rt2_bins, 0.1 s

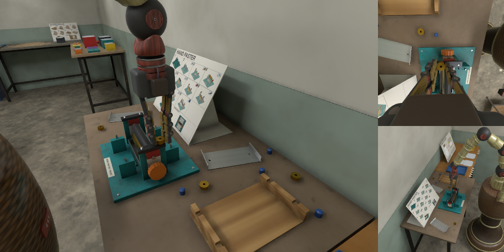R 480 97 139, 0 0 -100, -99 -13 0, 23. Base. Camera 388 -385 433, 30 82 -49, 93 -36 -3

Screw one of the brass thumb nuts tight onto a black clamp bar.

0 128 128 128 128 128 101 221 128 128 128
